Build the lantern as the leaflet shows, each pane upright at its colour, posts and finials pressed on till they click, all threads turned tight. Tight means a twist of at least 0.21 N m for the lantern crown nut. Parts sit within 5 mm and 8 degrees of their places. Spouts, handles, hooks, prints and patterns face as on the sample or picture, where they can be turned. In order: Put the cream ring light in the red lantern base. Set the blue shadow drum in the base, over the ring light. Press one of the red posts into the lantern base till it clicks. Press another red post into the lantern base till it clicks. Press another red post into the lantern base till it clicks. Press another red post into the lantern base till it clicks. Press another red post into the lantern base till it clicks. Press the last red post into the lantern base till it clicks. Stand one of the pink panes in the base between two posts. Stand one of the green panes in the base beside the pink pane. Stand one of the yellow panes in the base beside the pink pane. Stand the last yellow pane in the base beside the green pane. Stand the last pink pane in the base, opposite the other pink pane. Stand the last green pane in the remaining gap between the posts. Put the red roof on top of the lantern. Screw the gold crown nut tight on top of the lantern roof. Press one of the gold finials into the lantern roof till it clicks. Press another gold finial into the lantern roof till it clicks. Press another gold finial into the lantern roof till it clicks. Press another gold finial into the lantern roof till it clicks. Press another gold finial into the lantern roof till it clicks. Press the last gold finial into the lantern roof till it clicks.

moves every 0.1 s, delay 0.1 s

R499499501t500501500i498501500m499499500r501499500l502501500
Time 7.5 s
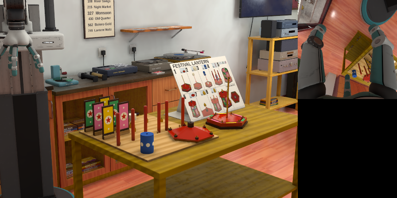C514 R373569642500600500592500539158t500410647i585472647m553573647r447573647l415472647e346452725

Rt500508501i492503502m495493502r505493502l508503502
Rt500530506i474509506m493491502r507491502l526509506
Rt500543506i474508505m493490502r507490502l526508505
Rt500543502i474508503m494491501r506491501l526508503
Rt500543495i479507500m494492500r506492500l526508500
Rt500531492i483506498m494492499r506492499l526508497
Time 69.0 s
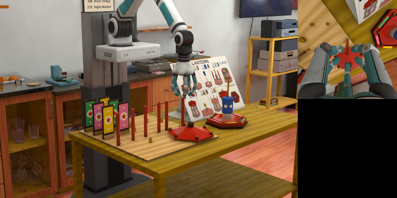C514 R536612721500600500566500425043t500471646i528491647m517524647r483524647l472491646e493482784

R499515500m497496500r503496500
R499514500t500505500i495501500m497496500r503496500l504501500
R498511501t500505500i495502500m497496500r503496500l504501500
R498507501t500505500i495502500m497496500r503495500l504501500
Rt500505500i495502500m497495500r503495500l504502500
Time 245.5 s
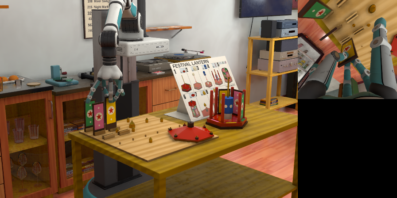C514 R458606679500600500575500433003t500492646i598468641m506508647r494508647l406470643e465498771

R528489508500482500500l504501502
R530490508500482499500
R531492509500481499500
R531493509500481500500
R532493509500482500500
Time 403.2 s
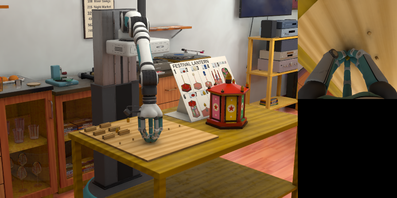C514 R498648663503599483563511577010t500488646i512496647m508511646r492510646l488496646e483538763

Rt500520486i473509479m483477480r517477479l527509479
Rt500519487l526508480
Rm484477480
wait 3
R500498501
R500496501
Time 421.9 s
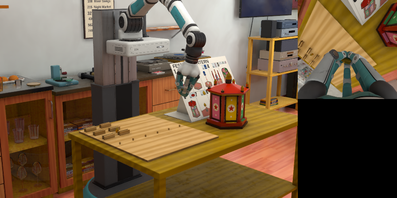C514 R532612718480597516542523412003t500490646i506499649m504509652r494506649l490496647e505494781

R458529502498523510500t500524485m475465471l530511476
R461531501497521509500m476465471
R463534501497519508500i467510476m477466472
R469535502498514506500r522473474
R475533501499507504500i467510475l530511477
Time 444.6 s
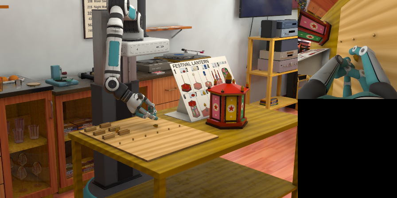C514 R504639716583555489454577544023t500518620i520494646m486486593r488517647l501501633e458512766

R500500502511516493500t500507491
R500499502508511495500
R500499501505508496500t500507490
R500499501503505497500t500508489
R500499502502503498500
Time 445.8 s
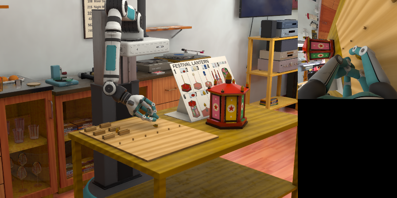C514 R504639716584548475480571568023t500517621i520494646m486485593r488517647l501501633e456513766

R500514502500504500500
R500517502500503500500t500508489
R500514501l507502494
R500509501t500506491
R500504501
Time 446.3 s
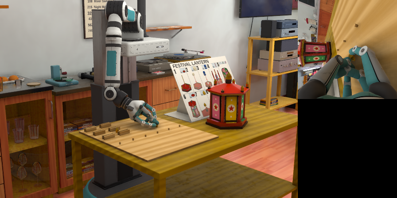C514 R504647716583548470484571569023t500518620i520494646m486486593r488517647l501501633e456519765

hold
Rt500507491l504501496
hold
hold
hold
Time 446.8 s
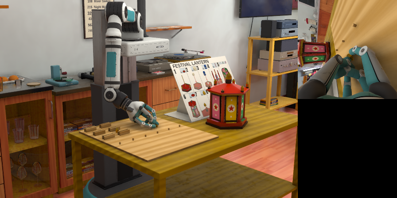C514 R503647716582548470484571569023t500517621i520494646m486485592r488517647l501500633e456520765

R501500502
R501498502t500508488l503501498
Rt500508489
Rt500507491
hold
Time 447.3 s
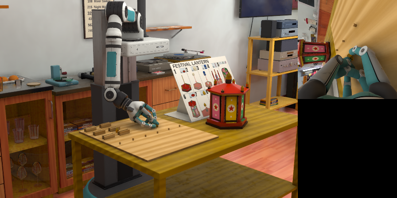C514 R504647716582548470483571569023t500518619i520494646m486485593r488517647l500501634e456519765

hold
Ri496501500r502497500
hold
Rt500507491i496501500r502497500
Ri496501500r502497500
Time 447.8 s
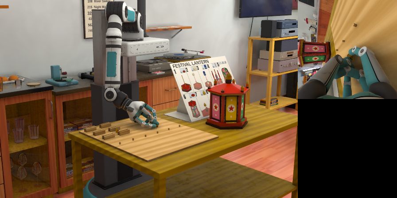C514 R504647716582548470483571569021t500517621i517494647m486485592r490514647l500501634e456519765

Ri496501500r502497500
Ri496502500r502497500
Rt500506492i497501500r502497500
hold
Ri497501499r502498499
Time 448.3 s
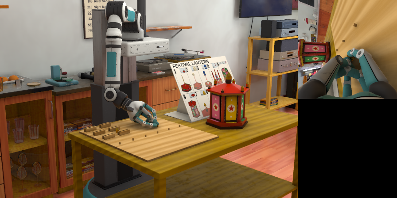C514 R504647716582548470483571569018t500518620i513496647m486485593r492511648l500501634e456519765

Ri496502499r503497498
Rr504496497
Rt500507491i496503498
Ri496503497r504496497
Ri497503497r504498497
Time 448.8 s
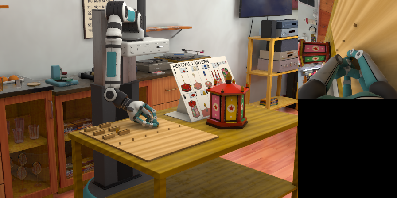C514 R504647716582548470484571569017t500518620i511496647m486485593r493509646l500501634e456519765

Rt500506492i498503498r504499498
hold
hold
R500499501
hold
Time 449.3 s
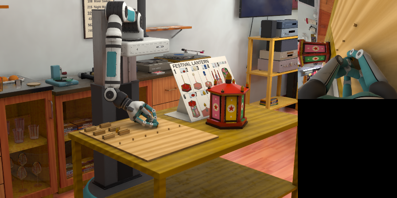C514 R504647716582548470484571569017t500518620i511496646m486485593r493509646l500501634e456519765

R500497501
R500496501
R500495501
R500493501t500507491i500498501r497501502
R500493501t500506492r498501501
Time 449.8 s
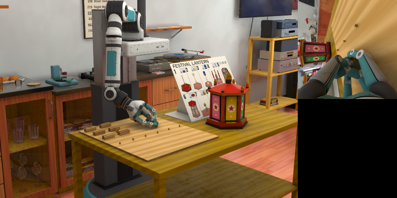C514 R504645716582548470483571569017t500518619i511498646m486485593r495509646l500501634e457517765

R500495501i500499500
hold
hold
Ri504499500r498503500
hold
Rt500507491i504499500r498503500
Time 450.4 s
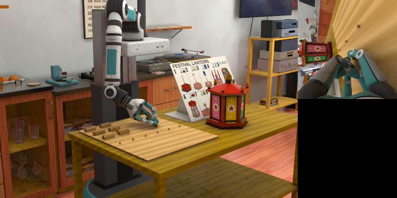C514 R504644716582548470483571569018t500518620i513496647m486485592r492511646l500501634e457516765

Ri504499500r497503500
Ri504499500r497503500
Rt500506492i504499500r498503500
Ri504498500r498504500
Rr498503500
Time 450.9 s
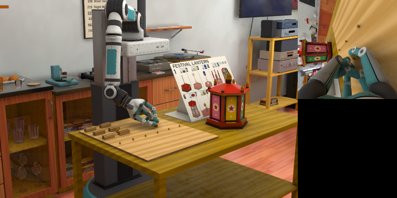C514 R504644716582548470483571569022t500518619i519494646m486485593r489515646l500501634e457516765

Ri502499500
hold
hold
R500498501500500502500
R500498501501500505500
R501497501502500507500t500507491
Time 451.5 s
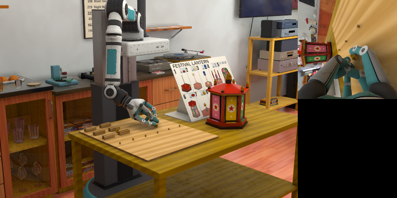C514 R504644716581550470482570569024t500518620i521493646m486485592r487518646l500501634e457515766

R501497500503500508500
R501497500503500507500t500507490
R500497501502500506500
R500498501501500505500
R500498501501500504500
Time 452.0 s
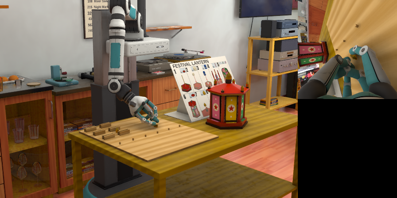C514 R504643716574561473473564572024t500518619i521493646m486485592r487518646l500501634e461508767

hold
R500499501501500501500
hold
hold
hold
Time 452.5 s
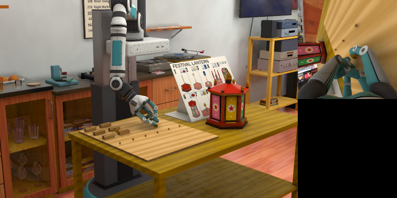C514 R504643716572564474471562573024t500518620i521493646m486485592r487518646l500501634e462507767

R500499501500497500500
R500500501500495501500t500508489
R499500500500493500500t500507490
R499501500499491500500
R499505501500493500500
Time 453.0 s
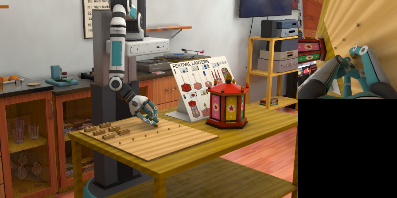C514 R504644716574564482464562569024t500518619i521493646m486485592r487518646l500501634e461509767

R500507501500496500500
R500507501500498500500
R500506501
hold
Rt500507490
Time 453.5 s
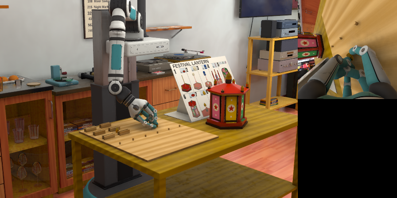C514 R504647716575564485461562568024t500518620i521493646m486485591r487518646l501501633e461513766

Rl502500498
hold
hold
hold
Ri496501500r503497500
hold
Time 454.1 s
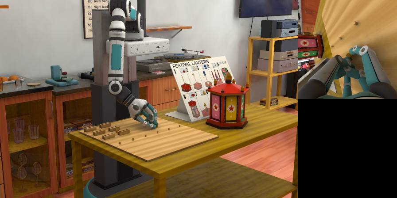C514 R504647716575564485461562568024t500518619i521493646m486485592r487518646l500501633e461513766

Ri496502500r503497500
Ri496502500r502496500
Ri496502500r502496500
Ri496501500r502496500
Ri496501500r503497500
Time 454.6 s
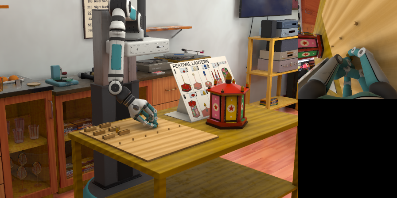C514 R504647716575564485461562568020t500518619i515495647m486485591r491513647l500501633e461513766

Ri496501500
Ri496501500
Ri495502499r502498499
Ri494503497r503496498
Ri494504496r504495497
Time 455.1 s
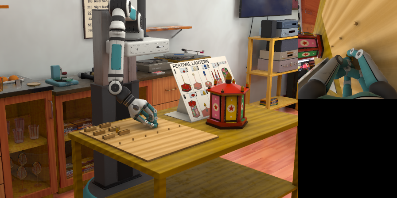C514 R504647716575564485461562568019t500518619i512495648m486485592r492511647l500501633e461513766

Ri496504497r504494497
Ri497504498
Rt500506492i498505498r505495497
R500498501
hold
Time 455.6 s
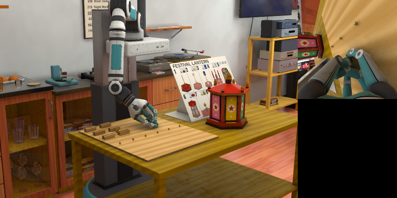C514 R504647716575564485461562568018t500518618i513496648m486485592r492510647l500501633e461513766

R500497502
R500495502
R500494501
R500494501
R500495501
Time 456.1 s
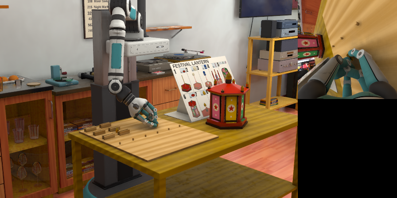C514 R504645716575564485461562568017t500518619i515498648m486485591r493509647l500501633e461511766

R500495501
hold
hold
hold
R500492501498499500500
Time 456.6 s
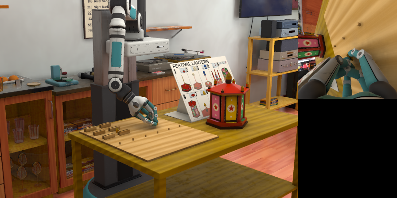C514 R504644716575564485461562568017t500518619i515498648m486485592r493509647l500501634e461510766

R500485501496496501500
R499483501489489503500
R499484501480482505500
R499486500474477506500
R500488501472474507500
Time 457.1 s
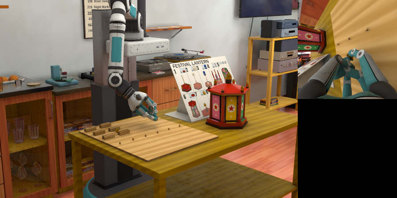C514 R503637716574565485446572543017t500518619i515498648m486485592r493509647l500501633e461503769

R500490501472472507500
R499491501471472506500
R499493501471472506500
R499495501471472506500
R499496501471472506500
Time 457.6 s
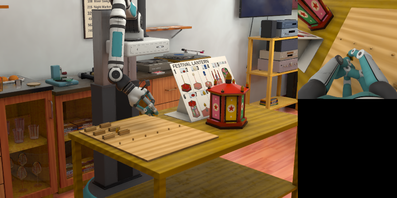C514 R503633716573567488433568469017t500518619i515498648m486485592r493509647l500501634e462500770

R499496501472473506500
R500497501475475505500
R500498501477477505500
R499499501477476505500
R499500501476475505500
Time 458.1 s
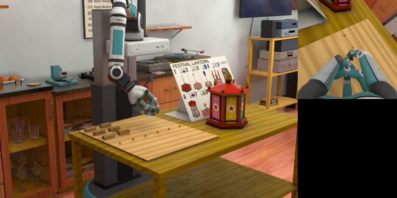C514 R503632716572569490457532416017t500518618i515498648m486485592r493509647l500501634e462499771

R499501500474474505500
R499502501472472505500
R499503501472471505500
R499503501472470505500
R499505501472470505500
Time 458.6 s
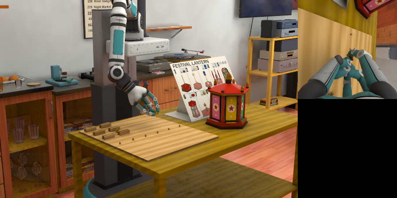C514 R502633716570571491507481402017t500518619i515498648m486485592r493509647l500501634e462500770

R499507501473471505500
R500508501475473505500
R500510501477475504500
R499514501483481503500
R499516501490489502500
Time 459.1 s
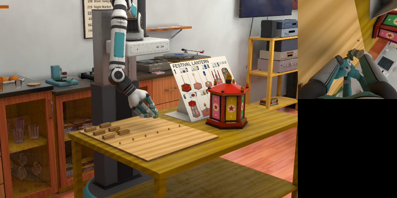C514 R502639716568573493553444437017t500518618i515498648m486485592r493509647l500501634e463504768

R499514501495495501500
R500512502
R500508501
R500504501
hold
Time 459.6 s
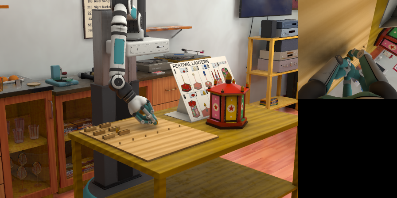C514 R502646716568573493558441444017t500518619i515498648m486485591r493509647l500501633e463509767

hold
R500499501
hold
R500500501
R500503501
R500506501
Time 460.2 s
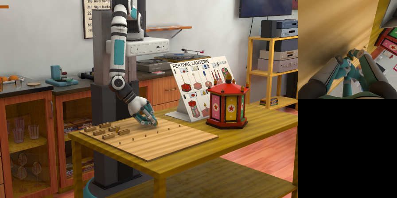C514 R501647716568573493558441444017t500518619i515498648m486485592r493509647l500501634e463510766

R500506501
R500504501
R500502501
Rt500507491i497497499r499502501
Rr496504501
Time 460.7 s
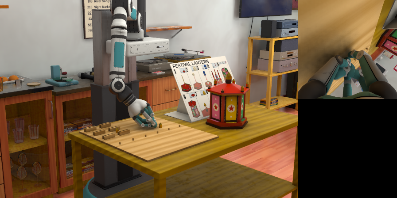C514 R501649716568573493558441444016t500518618i511500646m486485592r495508646l500501633e463512766

Rt500506492i500493500r495503501
Ri503496500r497503500
Rt500505492r498504500
Ri504497500
Rt500506492i504498500r498504500
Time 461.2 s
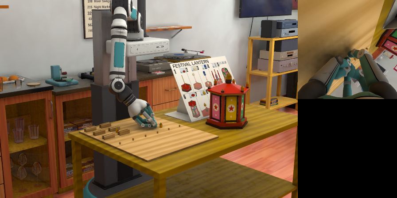C514 R502649716568573493558441444021t500518618i513498645m486485591r491514646l500501633e463512766

Rt500506491i504499500r498504500
Rt500507491i504500500r498504500
Ri505501500r498504500
Ri505499501r498503501
Rt500506492i505496501r498502500
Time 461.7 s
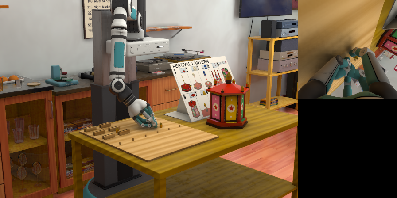C514 R502649716568573493558441444025t500519618i519497645m486485592r488519646l500501634e463512766

Ri504496501r498501500
Rt500505493
hold
hold
R502496501504498503500t500506492i500499500
R504494500508496508500
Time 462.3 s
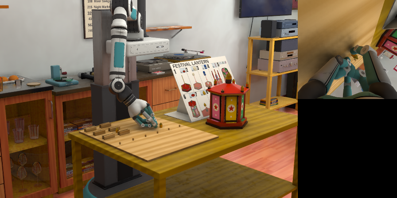C514 R502649716567574494559442444026t500518619i523494646m486485591r486520647l500501634e463512766

R508491500511495515500
R511488500513495521500
R512485499510496526500
R513485500505498529500
R513485500499500528500t500507490
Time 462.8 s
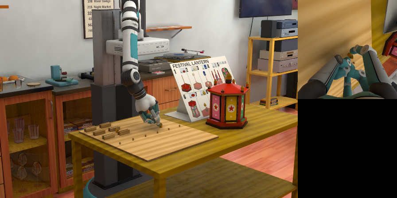C514 R506644716537592514578478441026t500518620i523493646m486484590r486520647l500501633e479504769

R511487500494501524500
R509489501492501518500
R507492502492501512500
R504495501493501507500
R502497501496501504500
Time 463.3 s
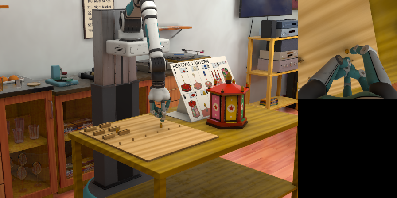C514 R510639716503600503580499440026t500518618i523493646m486485591r486520647l500501633e491496775

R500498501498500502500
Rt500506491
R500499501
hold
Rt500507490
Rt500480519i495501500m517522549r503496500l481493513
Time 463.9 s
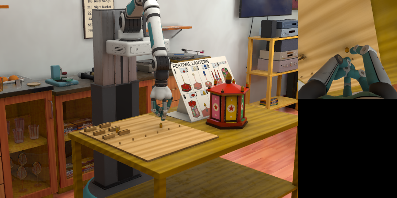C514 R510639715500600500580500440026t500518618i523493646m486485591r486520647l500501633e492495775

Rt500461528i499500500m526535556r500499500l478492513
Rt500460524i503499500m529538549r498502500l478493510
Rt500472510i507498500m526532525r495506500l485496503
Rt500486502
Rm507507502l495498501
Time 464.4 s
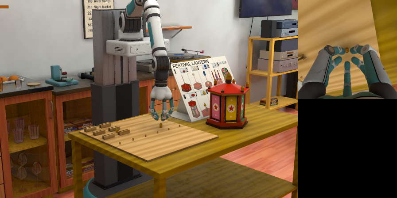C514 R510639715500600500580500440037t500474647i526492646m514522646r484522647l474492646e492495775

hold
hold
hold
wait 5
R499506501t500502500i498501500m498498500r502497500l503501500
R499512501t500504500i496501500m497496500r503496500l505502500
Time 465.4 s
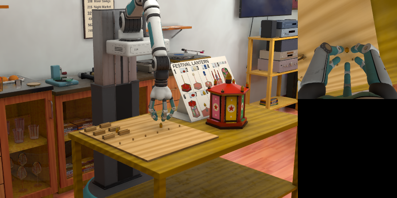C514 R510640716500600500580500440042t500471646i527491646m517524646r483523647l473491647e492496775

R499516501t500504500i496501500r503496500
R499516500t500504500i496501500m497496500r503496500l505502500
R499513501t500504500i496501500m497496500r503496500l505502500
R499507501t500504500i496501500m497496500r503496500l505502500
R500503501t500504500i495501500m497496500r503495500l505502500
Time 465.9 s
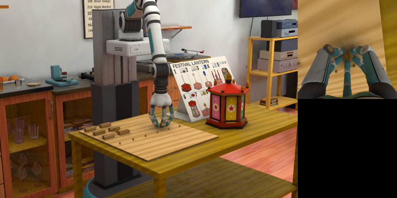C514 R510647716500600500580500440028t500478646i522493647m513518647r487517647l480494647e493502772

Rt500504500i495501500m497496500r503495500l505502500
Rt500504500i495502500m497496500r504495500l505502500
Rt500504501i495502500m497495500r504495500l506502500
Rt500504501i495502500m497495500r504495500l506502500
Rt500505500i495502500m497495500r504495499l506502499
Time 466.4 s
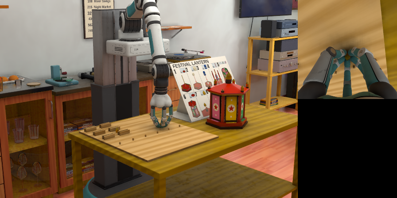C514 R510648715500600500580500440014t500484647i515495647m509512647r492511648l487496647e493502772

Rt500506499i499500499m496495499r504494499l502500499
R499499501t500503499i498501499m498498499r502497499l503501499
Rt500506496i490503494m494492494r507491494l511504494
Rt500512492i482506489m489485488r511485487l519506488
Rt500516490i477508485m486481484r514481483l523508484
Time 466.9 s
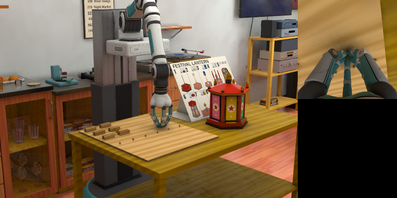C514 R510648716500600500580500440009t500486647i514495647m508510647r494509647l489496647e493502772

R500497500
R500493501m487482486r513482485l521508485
R500489501i479507486
R501482501
R504474501
